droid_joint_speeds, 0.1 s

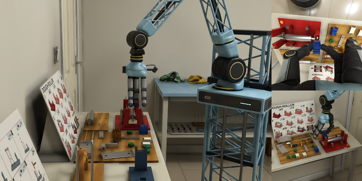R joints 29 17 -1 120 1 43 -72, 528 -264 1020, 1 0 -100, 74 67 1, 20, tips 0 -22 175, 30 103 173, 0 21 177, -30 103 173. Torso joints 497. Base. Camera 1805 712 1404, -78 -59 -21, -61 79 2

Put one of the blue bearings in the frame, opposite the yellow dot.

[0.00, 0.03, 0.00, -0.01, 0.00, -0.01, 0.00, 0.97, 0.000, 0.000, 0.000, 0.000, 0.000, 0.000, 0.000, 0.000, 0.000, 0.000, 0.000, 0.000, 0.000, 0.000, 0.000, 0.00]
